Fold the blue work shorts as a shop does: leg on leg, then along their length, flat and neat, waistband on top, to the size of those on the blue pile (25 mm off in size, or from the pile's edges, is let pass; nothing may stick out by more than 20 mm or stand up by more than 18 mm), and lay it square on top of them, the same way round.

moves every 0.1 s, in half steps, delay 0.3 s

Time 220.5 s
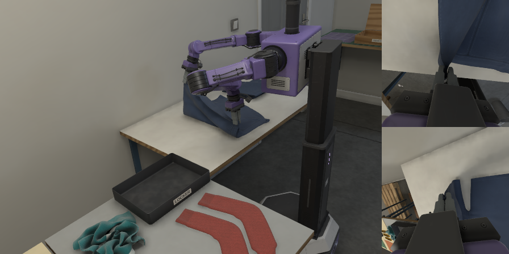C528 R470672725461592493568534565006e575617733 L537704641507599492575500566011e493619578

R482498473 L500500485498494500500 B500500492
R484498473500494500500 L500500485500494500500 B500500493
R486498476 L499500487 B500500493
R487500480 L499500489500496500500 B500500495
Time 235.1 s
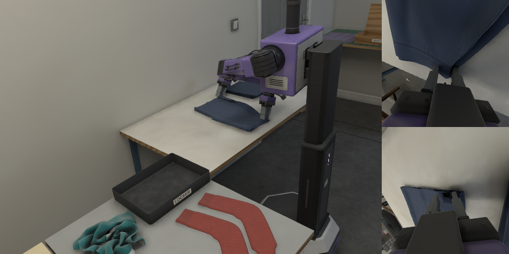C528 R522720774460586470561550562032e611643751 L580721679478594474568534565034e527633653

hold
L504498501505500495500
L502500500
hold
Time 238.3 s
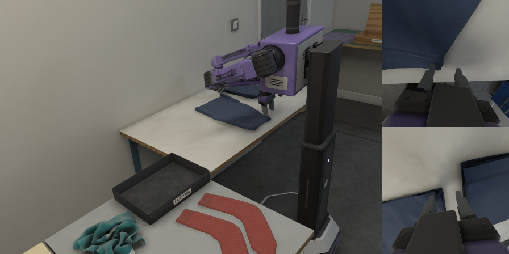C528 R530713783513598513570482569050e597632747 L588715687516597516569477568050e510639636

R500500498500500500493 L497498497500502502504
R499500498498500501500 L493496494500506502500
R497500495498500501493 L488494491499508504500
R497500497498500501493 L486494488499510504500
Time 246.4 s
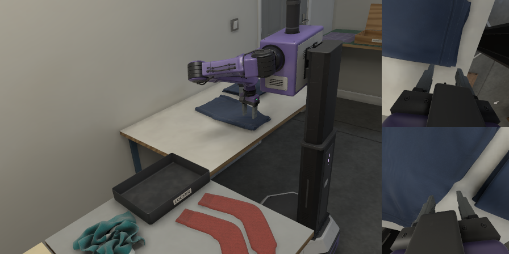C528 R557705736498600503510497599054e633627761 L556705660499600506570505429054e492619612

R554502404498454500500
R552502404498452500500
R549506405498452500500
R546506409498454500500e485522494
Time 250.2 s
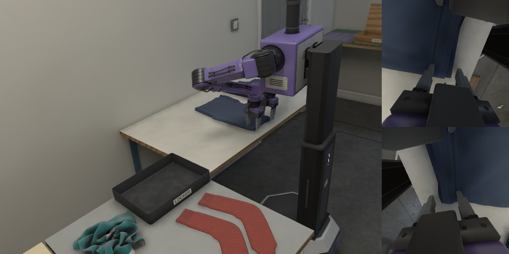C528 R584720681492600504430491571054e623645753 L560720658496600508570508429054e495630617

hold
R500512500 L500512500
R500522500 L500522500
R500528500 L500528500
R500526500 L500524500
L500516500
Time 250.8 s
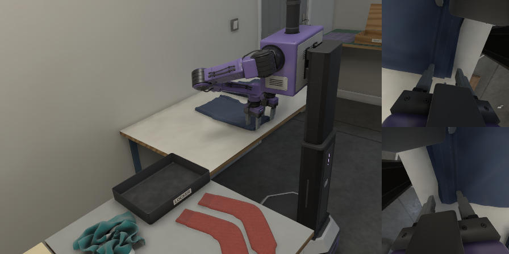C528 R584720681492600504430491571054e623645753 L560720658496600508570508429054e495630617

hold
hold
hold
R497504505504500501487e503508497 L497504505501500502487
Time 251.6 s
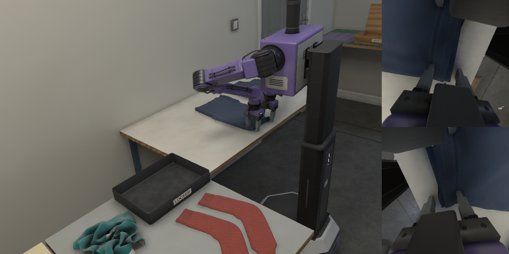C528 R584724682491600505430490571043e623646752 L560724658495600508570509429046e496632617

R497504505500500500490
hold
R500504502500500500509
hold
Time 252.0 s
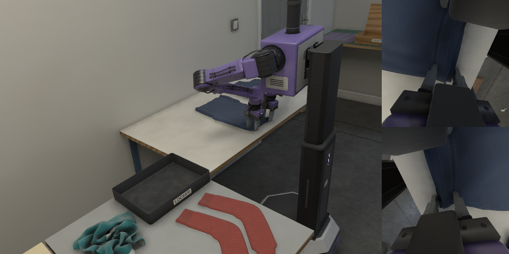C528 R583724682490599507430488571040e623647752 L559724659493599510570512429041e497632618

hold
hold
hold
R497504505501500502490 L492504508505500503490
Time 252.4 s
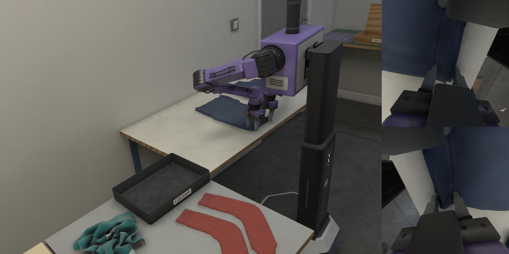C528 R583724682489599507430487571040e623647752 L559724659494599510570511429041e496632618

R492504508503500503500 L489504512507500506490
R492504508503500503497 L486504513507500506490
R494504509503500503500 L492504506503500503497
R497504505
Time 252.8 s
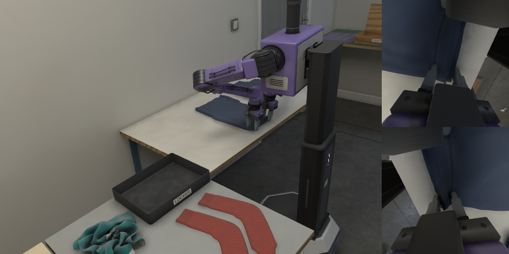C528 R583724682489599508430486571031e623647752 L559724659493599511569513429032e496632618

hold
hold
hold
hold
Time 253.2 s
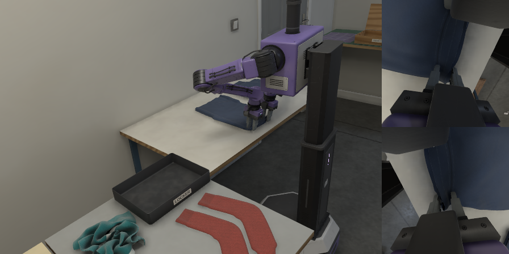C528 R582724683487599509431484570028e623647752 L558724660492599513569515429029e496632618

R494504507502500500492 L494504507501500502492
R493504511503500503500 L492504508503500503500
R491502510 L492504508503500503492
R494502509501500502492
L495504503500500502493
R497506505500500500493
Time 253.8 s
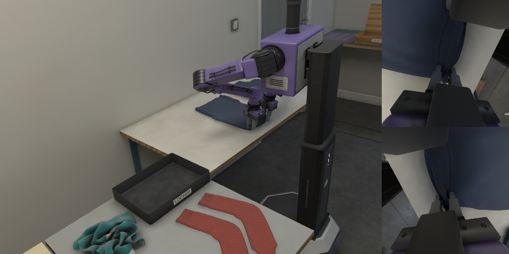C528 R582724683487599510431484570021e623647752 L558724660491599513569516430022e497632618

L496506501500500500495
R499506504
L497506497500500500497
R499506504500502498494
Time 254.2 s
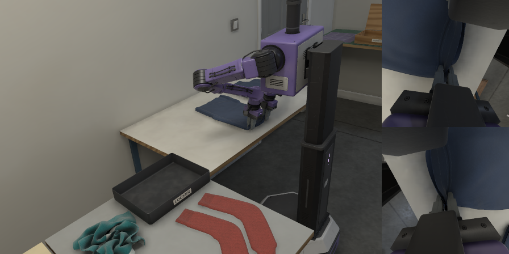C528 R581723684485598510431482570014e623647752 L558724661490598514569517430012e497632618

L499508498
hold
L499508498496498499497
hold
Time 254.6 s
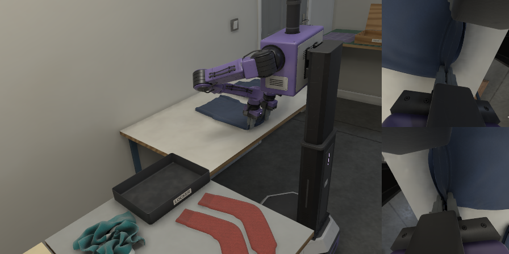C528 R581723684485598510431482570014e623647752 L557723662490598515569518430007e496632618

hold
L499508498498500500500
R497504505 L499504498e500506494
R496498507 L496500499
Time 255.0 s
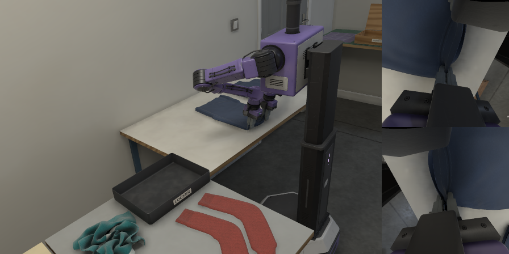C528 R581723684486598510431483570014e623647752 L557723662490598515569518430007e496632618

R494492509 L493492502
R491484512 L490484506
R486478513500500500492 L487476511
R483470516500500500496e504484509 L484470514
R478462521500500500497 L479462519
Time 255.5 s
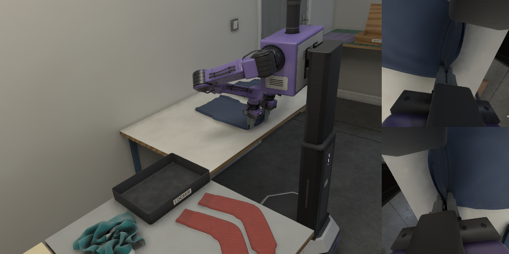C528 R581723684486598510431483570012e622646752 L557723662490598515569518430006e496632617

R473454526 L475456525498500500500
R462446534499498498500 L465446532e486458488
R454438542 L457438540497498497500e487452486
R446432548497498495500 L446432548495498497500e484446481
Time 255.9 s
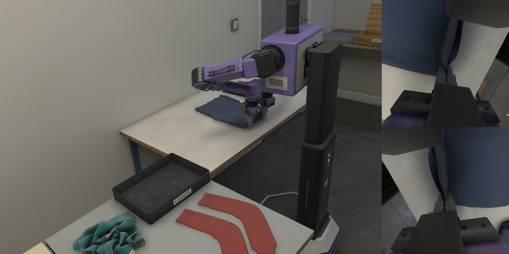C528 R578719687486598510431483571007e623644754 L555719664490598514569517430006e495628617

R440426555495498495500 L440426555495498495500e489446485
R438424558495500495500 L438424558495500495500
R435422560493500494500e502448515 L438424558495500495500
R436424558493500494500e499454512 L438424556495500495500
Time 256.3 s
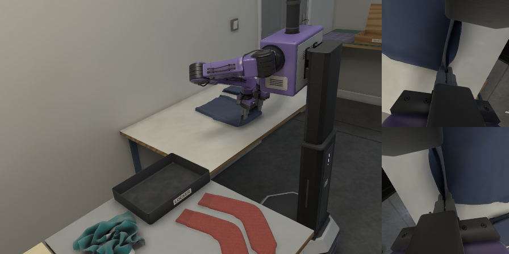C528 R572709693487599509430484570007e623637757 L548710669491599513570515430006e493621615

R438428556495498495500e498458510 L440428555495498495500
R441430553495498495500e494458509 L441430553495498495500
R443434552495498495500e490460506 L443434552495498495500
R446436550495500495500e489468503 L444436550495500495500
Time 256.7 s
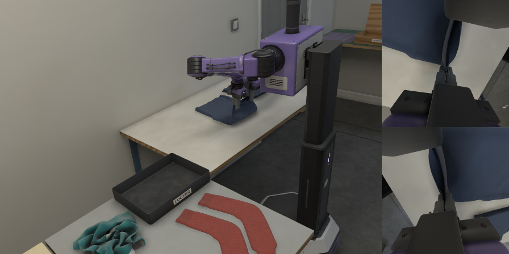C528 R562697702490599506430489570007e623628760 L539698678494599510570511430006e492612613

R446438548495500495500 L448438549495500495500
R449442547495500495500 L449440545495500497500
R451444545495498495500 L454444544495498497500
R454450542 L455448540495498497500e506486516
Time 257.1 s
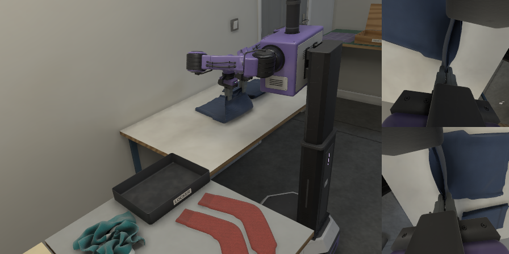C528 R553687710493600503429493570007e622622761 L529687687497600507571507430006e492607613

R459452539497498497500 L459454537495498495500
R462458534497500497500 L462458534
R467462531497500497500e483488496 L467464531497500497500
R476472523497500497500 L474472522
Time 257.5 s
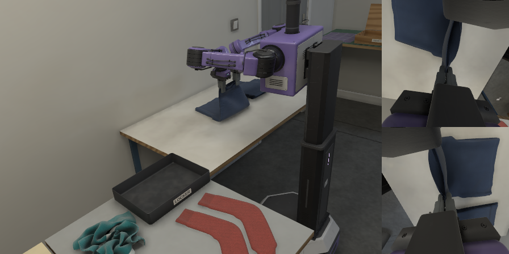C528 R545678718496600501429497570007e619617760 L522678694499600504572504430006e493603615

R484482514 L484482514
hold
hold
hold
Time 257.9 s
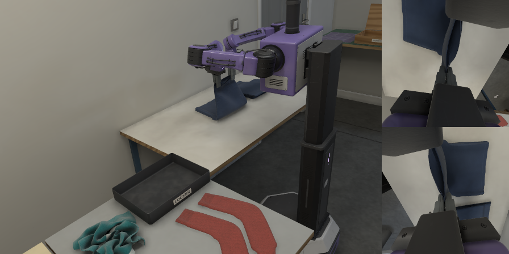C528 R539672723498600499428499570007e616615760 L516672699501600502572501431006e494602618

hold
hold
hold
hold
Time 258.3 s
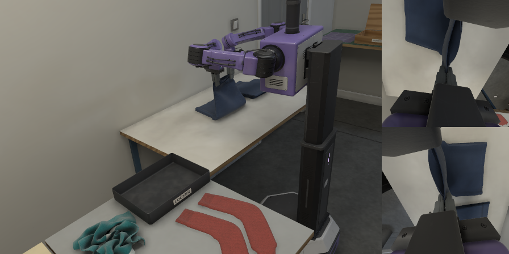C528 R538671724498600498428500570007e616614760 L515671700501600502572501430006e494602618

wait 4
L500500500498500500500
hold
R502500499 L500500498
R503500497 L503498497 B501500499
R506500493 L506498493 B503500498
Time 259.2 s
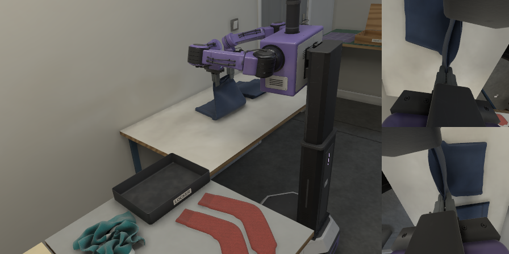C528 R538671724498600498428500570007e616614760 L515671700501600502572500430006e494602618

R508500492 L509498490 B506500497
R509500488 L510500486 B508500496
R512500485498498500500 L513500483500498500500 B509500495
R516500479 L516500479 B511500495
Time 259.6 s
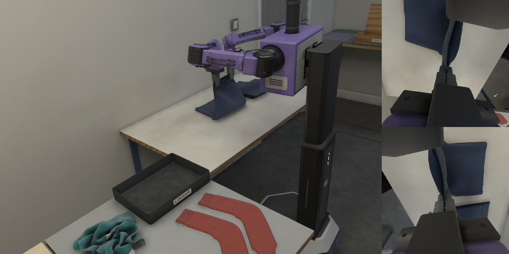C528 R539671724498600498429500570007e616614760 L515671700501600502572500430006e494601619

R519500474500496500500 L519500474500498500500 B513500494
R520500472 L523500469500498500500 B514500493
R520500470500496498500 L523500467e493498478 B515500492
R521500468 L524500465500496500500e492500475 B516500492
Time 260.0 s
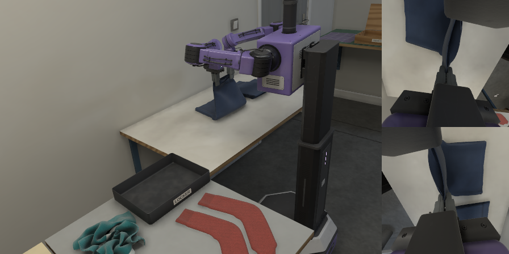C528 R539671725498600498429500570007e615614763 L515671701502600502571500430006e490600621

R524500465499496498500 L525500461 B517500492
R522500462e500504500 L525500459498496500500 B517500492
R522500462500496500500 L525500459498496500500 B517500492
R520498462500496500500 L523500458498496500500 B516500492
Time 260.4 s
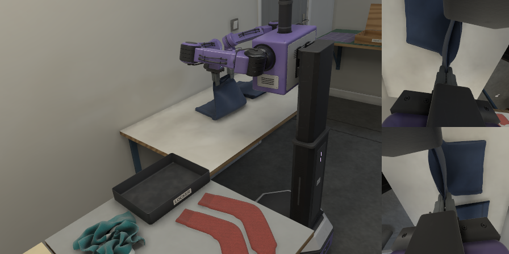C528 R539671725498600498429500571007e614613766 L515671702501600502571501429006e484600624

R520498464500496500500 L523500460 B516500492
R520498464500496500500 L522498462500496500500 B515500493
R517500465500496500500 L520498464 B514500493
R514500469500496500500 L517500465500496500500 B512500494
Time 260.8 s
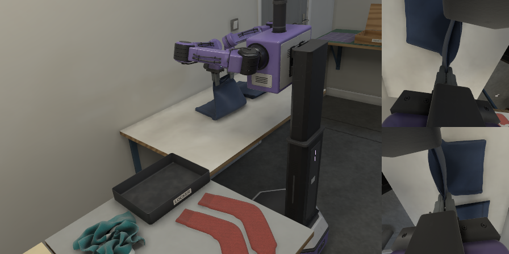C528 R539671725498600498429500571007e611614771 L515671702501600502571500429006e477599628

R513500472 L516500469498496500500e494502482 B511500495
R510498476498496500500 L513500472e496500484 B509500496
R509500480 L510498478e495502486 B507500496
R506500485 L507498481500498500500 B505500497
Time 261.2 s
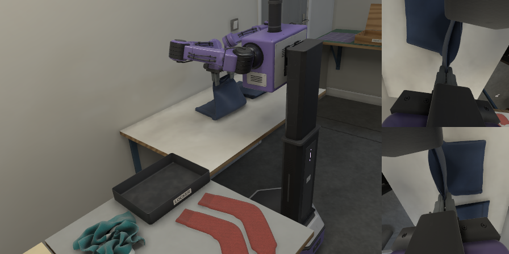C528 R539671725498600498429500571007e609613774 L515671702501600502571500429006e472597630

R503500488500498500500 L503498486500498500500
R500500492 L502500490
R498498493 L500500494500498500500
hold
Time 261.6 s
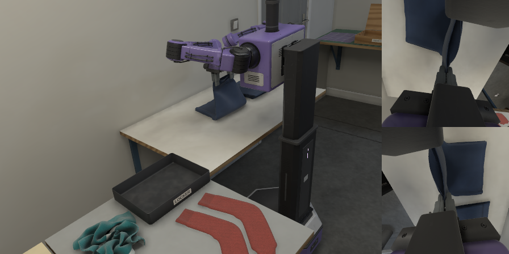C528 R539671725498600498429500570007e607613776 L515671701502600502571500429006e469597632

hold
L498500500
hold
R500500500
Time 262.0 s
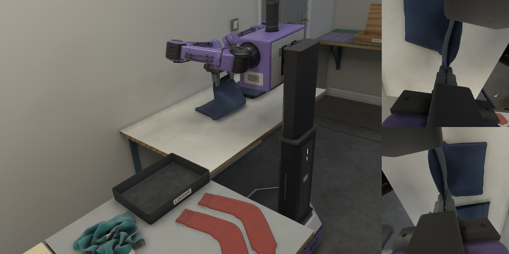C528 R538671723498600498429500570007e606613776 L515671700502600502572500430006e469597631

hold
hold
R500498500
L500498500
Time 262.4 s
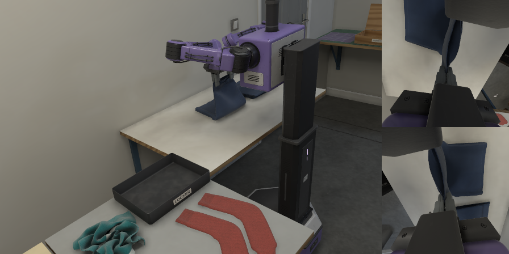C528 R538671724498600498429500570007e606612776 L515671700502600502572500430006e469597631

Re500502500 Le500504498
Re500508500 Le501508496
Re500512500 Le503514495
Re500514500 Le504518493
R500498500e500518500 L500498500e504520493
Re500518498 Le504522491
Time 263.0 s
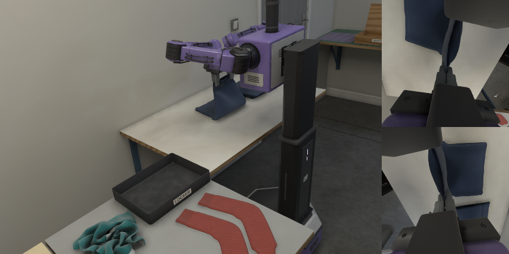C528 R538671723498600498429500570007e606613776 L515671700502600502572500430006e469598630

Re500522498 Le506524491
Re500522498 Le506526491
Re500522498 Le506526491
Re501520496 Le506524491
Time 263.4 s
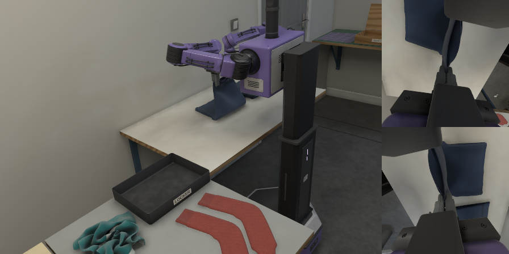C528 R538670724498600498429500570007e606615776 L515671700502600502572500430006e469601629

Re501518496 L500500500e506522493
Re501516496 Le506520493
R500500498
R500502500e500510498 L500502498e503512497
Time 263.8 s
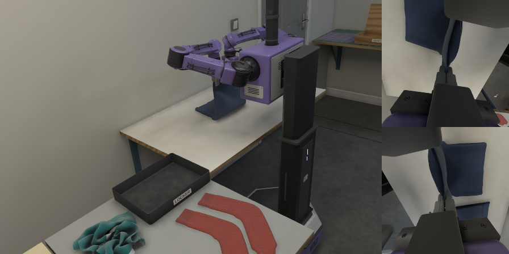C528 R538670724498600498429500570007e606619775 L515671700502600502572500430006e470605628

hold
hold
L500500500
hold
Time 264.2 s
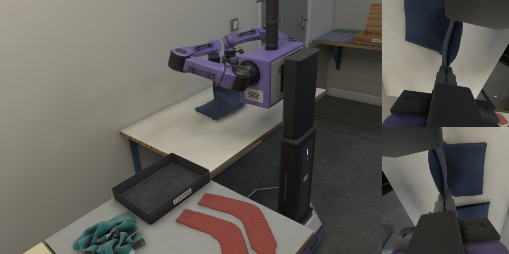C528 R538670723498600498429500570007e606621775 L515671700502600502572500430006e471607627

hold
R492510506 L492510506498500500500
R484520514499500498500 L484518514
R476530523497498497500 L473530524497500497500
R470536529497498497500 L468536529
R464542534497498497500 L462542534497498497500
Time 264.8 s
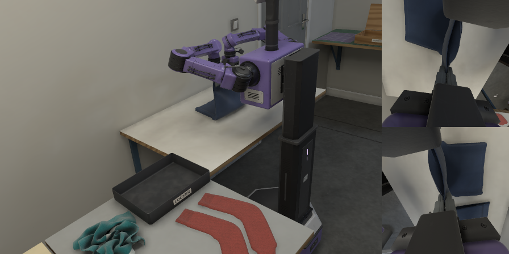C528 R538671724498600498428500570007e606622775 L515671700502600502572500430006e471608627

R462546536497498495500e482538499 L460544535497498497500
R459548539495498495500 L458548537495498495500
R457552540495498495500 L457550540495500495500e496542530
R454556544495500495500 L454554542495500495500e498546532
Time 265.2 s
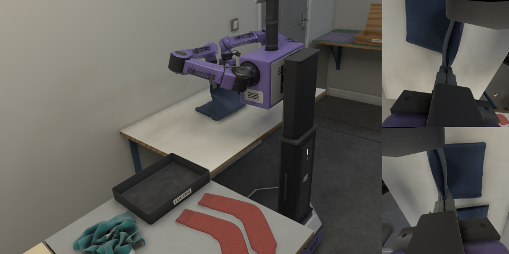C528 R534676728500600496428502569007e604625775 L511676704503600500572498430006e471611630

R454558544495500495500 L454556542493500494500
R454558544493500494500 L452558543493498494500
R454558544493498494500 L452558543493498494500
R453560546491498494500e465538485 L454560544493498494500
